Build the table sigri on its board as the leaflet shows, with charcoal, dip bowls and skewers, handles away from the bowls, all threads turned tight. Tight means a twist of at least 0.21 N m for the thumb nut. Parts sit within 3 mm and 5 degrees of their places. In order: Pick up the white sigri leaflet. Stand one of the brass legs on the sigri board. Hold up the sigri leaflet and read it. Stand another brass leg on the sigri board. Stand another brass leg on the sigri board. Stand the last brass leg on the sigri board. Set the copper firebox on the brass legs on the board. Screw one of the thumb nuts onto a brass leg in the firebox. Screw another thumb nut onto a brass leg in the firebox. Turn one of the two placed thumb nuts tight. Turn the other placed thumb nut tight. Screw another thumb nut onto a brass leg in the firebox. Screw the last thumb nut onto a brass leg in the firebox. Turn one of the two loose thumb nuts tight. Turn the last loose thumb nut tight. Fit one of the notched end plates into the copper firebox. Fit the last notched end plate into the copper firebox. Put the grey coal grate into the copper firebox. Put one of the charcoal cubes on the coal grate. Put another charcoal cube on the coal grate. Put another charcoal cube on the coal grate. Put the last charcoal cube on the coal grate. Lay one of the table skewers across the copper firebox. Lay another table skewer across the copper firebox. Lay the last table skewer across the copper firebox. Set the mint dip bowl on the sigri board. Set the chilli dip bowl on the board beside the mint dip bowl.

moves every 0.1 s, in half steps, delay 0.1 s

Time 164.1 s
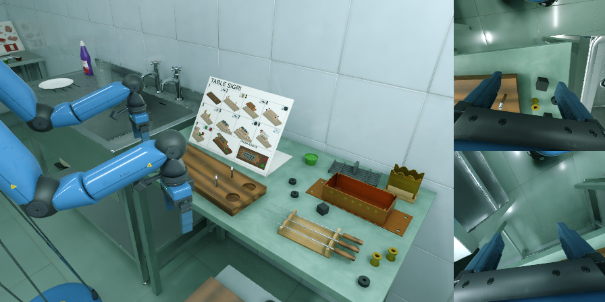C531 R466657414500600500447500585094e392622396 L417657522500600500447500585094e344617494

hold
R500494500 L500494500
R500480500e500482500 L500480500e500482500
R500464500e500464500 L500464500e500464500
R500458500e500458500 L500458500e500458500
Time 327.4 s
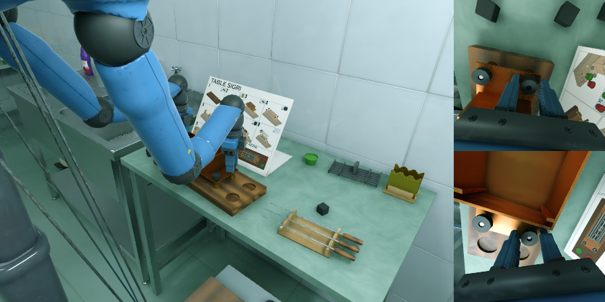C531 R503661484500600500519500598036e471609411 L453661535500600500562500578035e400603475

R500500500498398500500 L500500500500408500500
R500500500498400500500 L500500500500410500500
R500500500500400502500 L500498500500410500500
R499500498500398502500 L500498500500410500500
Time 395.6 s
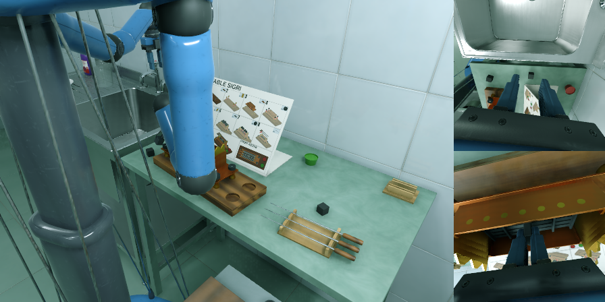C531 R472653503536587535430500571012e481617410 L422607601505600495575500566036e398568530

hold
hold
R500500500
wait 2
R500466500 L513524489497480497500
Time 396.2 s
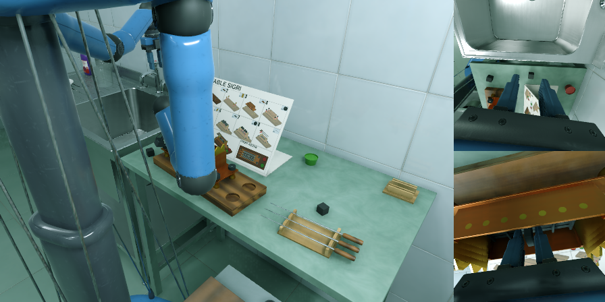C531 R472653503536587535430500571022e481617410 L422607601505600495575500566036e398568530

R500430500 L526550479496458493503
R500408500 L533568473494446490500
R505400497500502500505 L538576470493438488504
R526412486498504501500 L540580471495436488500
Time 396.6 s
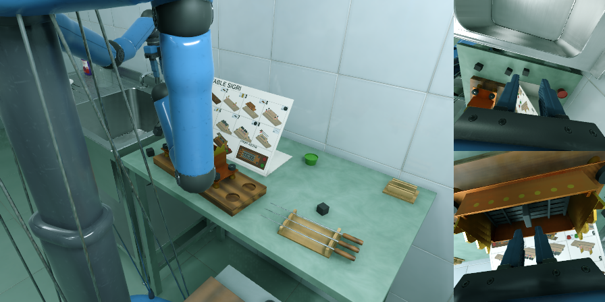C531 R472640503535587535430500571022e479617413 L427617597511599493555500584036e398574526

R552434472495504505512 L540580471497436487505
R576474459492504506500 L540580471497434485500
R588512450492506506507 L540580471499434485500
R591532446492506508500 L540578471501434486500
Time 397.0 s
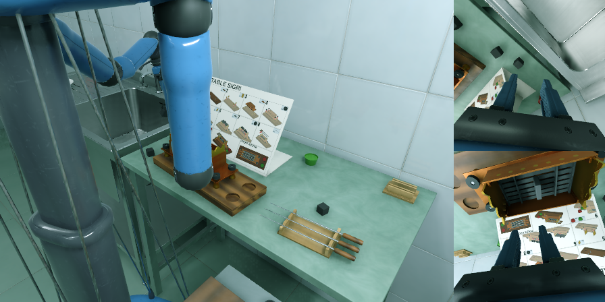C531 R482627498533589531432500573034e479617413 L436635591523597498508500600042e398587516

R591536448492506508504 L540578473503434486503
R590538450492506506500 L537580476505436487500
R588538451495506505500 L534578477505438487500
R590538452495506505500 L530570478505442489500
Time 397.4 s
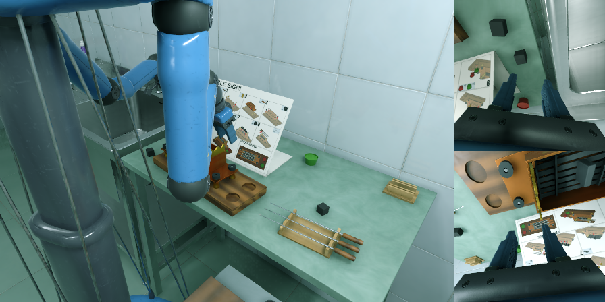C531 R503634486528593525435500576045e476616401 L445653585529595514458500591045e397599503

R590536450495506505500 L525556483506454493500
R590536450495506503500 L515530491505474497500
R592536450495506503500 L505508497502492499500
R592536450495506505500
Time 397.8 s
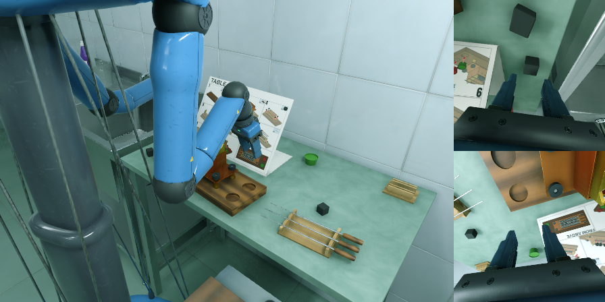C531 R523642475525595520438499579045e468615400 L450665581528592527430500572045e398604494

R592536450495506503500
R590536450495506503500
R592536450495506503500
R592536450495506505500
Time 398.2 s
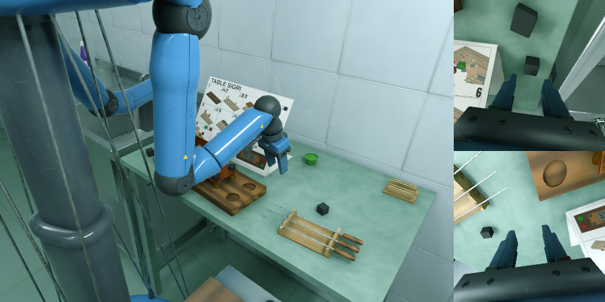C531 R543650464522596517441499581045e468616409 L450665581528592528430500571045e398604494

R590536450495506505500
R592538450497506503500
R590538452497506503500
R574540460495504503500
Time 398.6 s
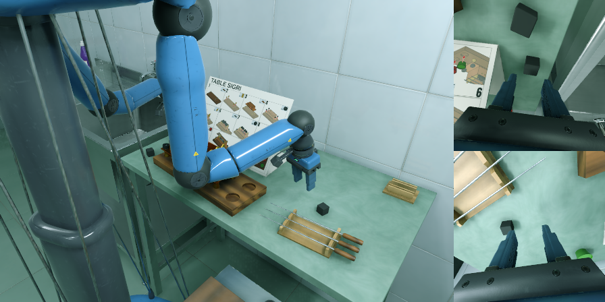C531 R563658453519597513445499583045e479617417 L450665581528592527430500572045e398604494

R555538470495504503500
R531524483
hold
hold
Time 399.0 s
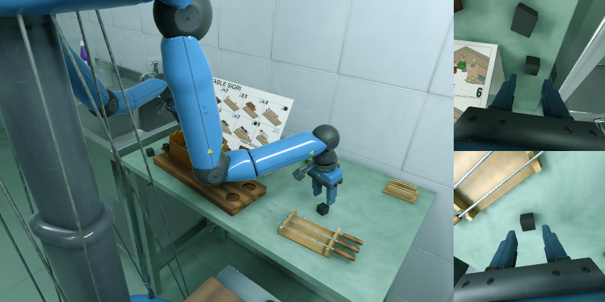C531 R576666447516598511447500585045e489616419 L450665581528592527430500572045e398604494

R498498500
hold
hold
L498520500
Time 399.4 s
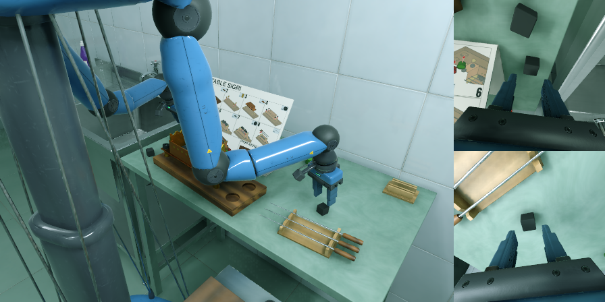C531 R576665447517598510447500585045e489616419 L450665581528592527430500572045e398604494

L498542500
R500500500 L498546500
L498540500500500500478
L498524500
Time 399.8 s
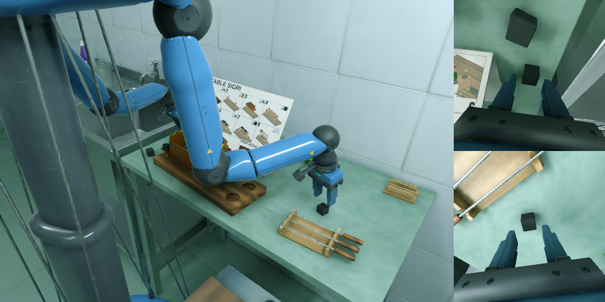C531 R576666447517598510447500585045e489616419 L450673581528592527430500571045e398603495

L500508500
hold
hold
hold
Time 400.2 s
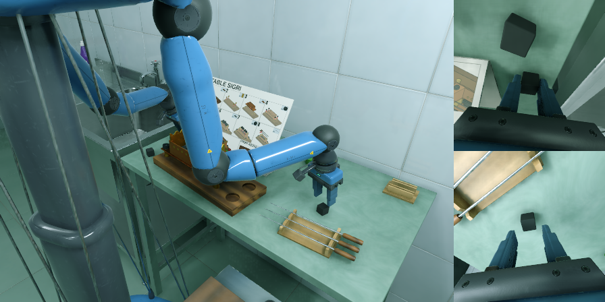C531 R576666447517598510447500585045e489616419 L449676581528592527430500571028e398603496

hold
L500500500500500500495
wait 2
L500466500
L500434498
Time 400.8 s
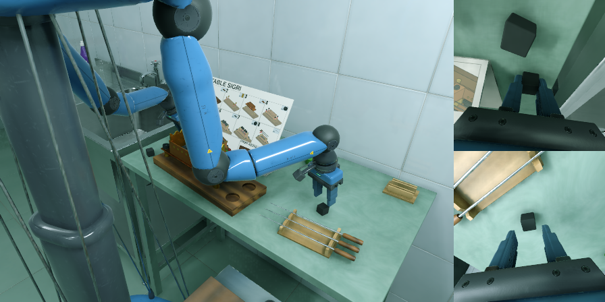C531 R576666447517598510447500585045e489616419 L450676581528592527430500571027e398603496

L505416489500506500500
L512410474498512500500
L525422448498524500500
L536440427498536500500
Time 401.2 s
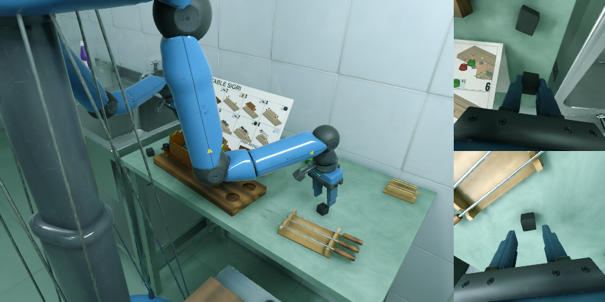C531 R576666447517598510447500585045e489616419 L451659579529592526433500574027e397605492

L544454412498544500500
L547464407496548499500
L548468405496548499500
L548470405498548500500
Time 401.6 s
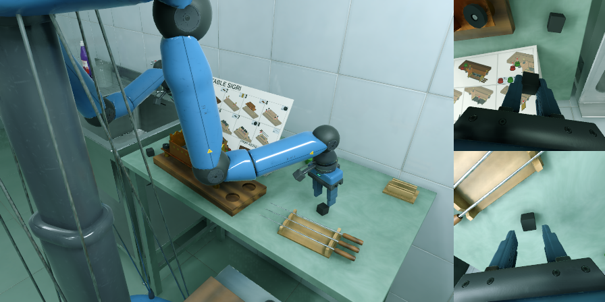C531 R576666447517598510447500585045e489616419 L460647561536592515459501591027e397608485

L546472402498548500500
L543476399496550501500
L541480399498552501500
L539486398498552500500
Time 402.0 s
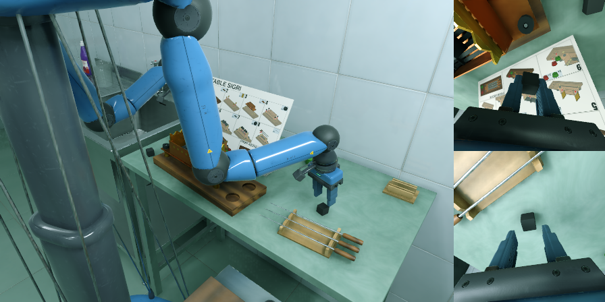C531 R576666447517598510447500585045e489616419 L470641539539592500495502600027e399610480

L534494395498552500500
L530502394500552500500
L528506394500552498500
L526512395500552498500
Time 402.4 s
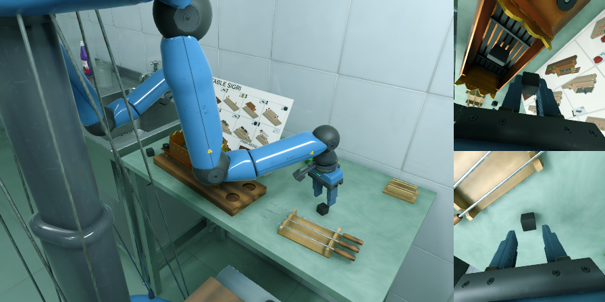C531 R576666447517598510447500585045e489616419 L478640517535592485534502594027e401611474

L522524400500550498500
L520538410500544498500
L515552440500530498500
L507558471500516498500
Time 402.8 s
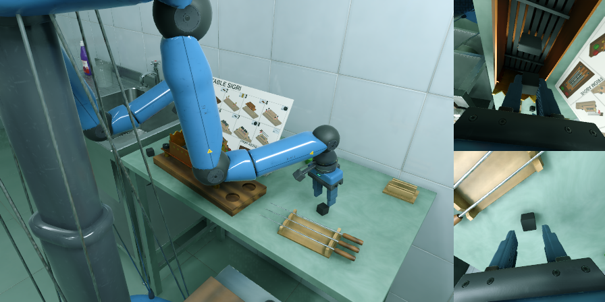C531 R576666447517598510447500585045e489616419 L483645495529592474566500575027e401612468

L500538490
L499512498500500500500
hold
L500498502
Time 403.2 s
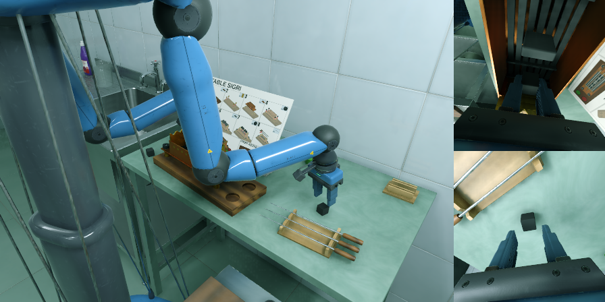C531 R576666447517598510447500585045e489616419 L484653490527592472571500570027e400613466

hold
hold
L500508500
L498516500
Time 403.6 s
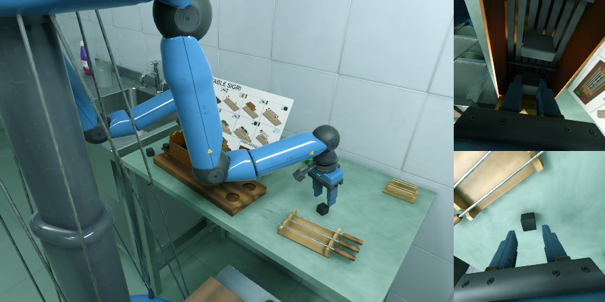C531 R576666447517598510447500585045e489616419 L484653491527592472571500570027e400613466

L498518500
L500514500502498500510
L500508500502498500509
L500502498500500500500
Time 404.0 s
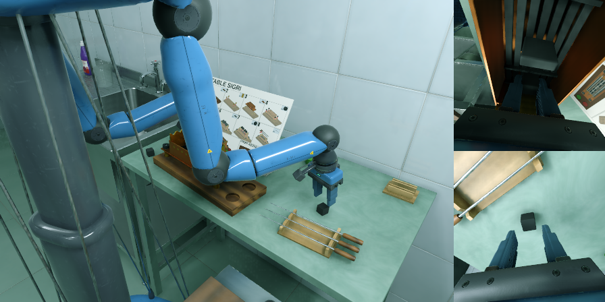C531 R576666447517598510447500585045e489616419 L484657491527592473571500571028e400613466

hold
hold
hold
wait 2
L500466500
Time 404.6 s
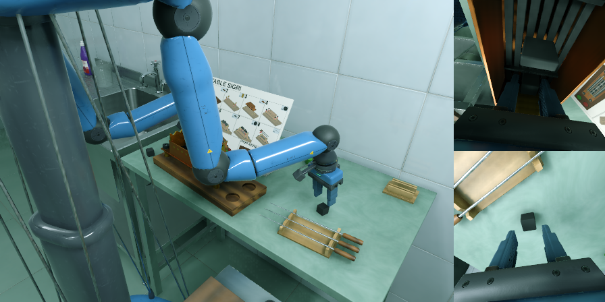C531 R576666447517598510447500585045e489616419 L484657490527592473571500570036e400613466

L500430500
L500408502
L496400507500496500500
L482410531504482501500
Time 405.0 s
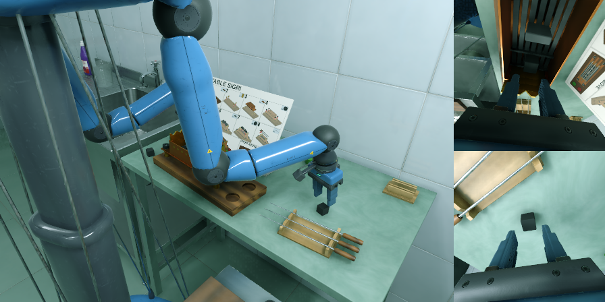C531 R576666447517598510447500585045e489616419 L484641491528592473571499571036e402612467

L467426558508468500504
L455456582510456500500
L446482596512448501506
L442494601514444503500
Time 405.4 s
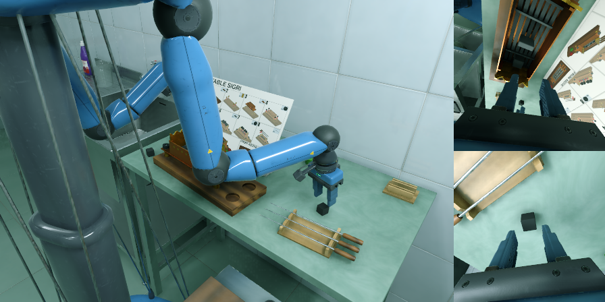C531 R576666447517598510447500585045e489616419 L476628505533594488549494587042e402612470

L442498603515444506500
L442502603515446508500
L440506601512446509503
L439516598507446512500
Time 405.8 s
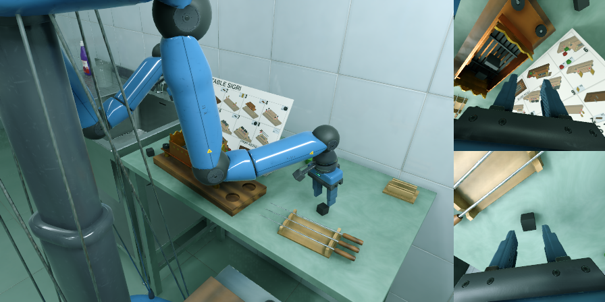C531 R576665447517598510447500585045e489616419 L463627528529595511509486599045e397612472

L440528594503450515500
L441544589494454517500
L445558581487458518500
L451570573482462516500
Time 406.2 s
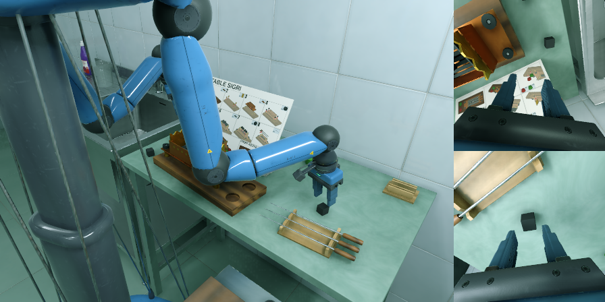C531 R576666447517598510447500585045e489616419 L450635548513598517474487596045e398610479

L458578562478466513500
L465588551481470510500
L474594541484476506500
L484590523491486504500
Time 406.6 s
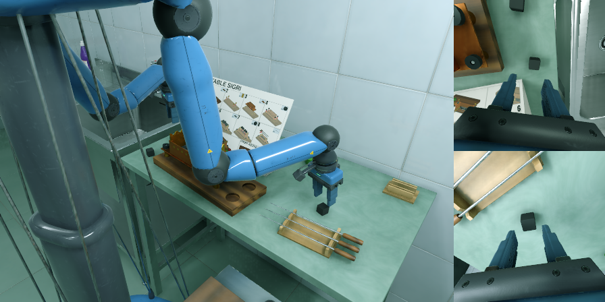C531 R576666447517598510447500585045e489616419 L441653561501600503452498588045e400606490

L492576508498494501500
L498546501
L500514498500500500500
hold
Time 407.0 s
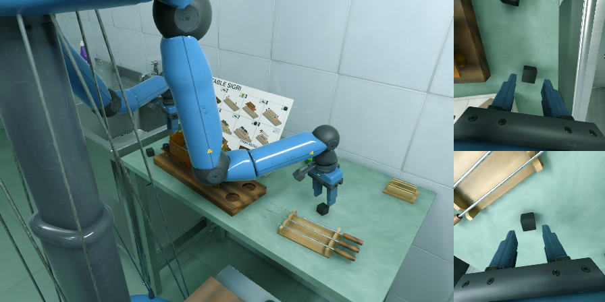C531 R576666447517598510447500585045e489616419 L440666563500600500448500586045e400603494

hold
hold
R500520500
R502542500
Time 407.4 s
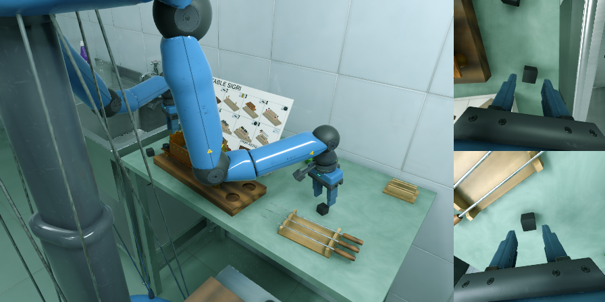C531 R576666447517598510447500585045e489616419 L440666563500600500448500586045e400603494

R502548500 L500500500
R502540500500500500478
R500524500
R498508500
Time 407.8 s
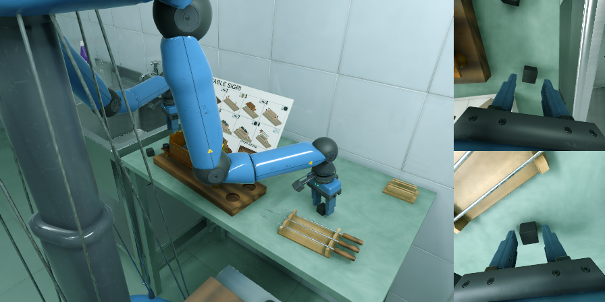C531 R576676447517598510447500585045e489616419 L440666563500600500448500586045e400603494

R498502500
hold
hold
hold
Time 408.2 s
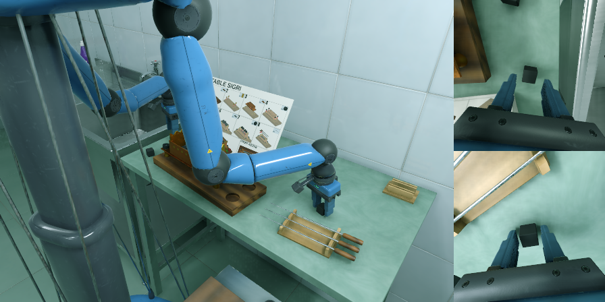C531 R576676447517598510447500585033e489616419 L440666563500600500448500586045e400603494

hold
hold
R485476513503494497500
R468452529503486495500
R450444545506476493500
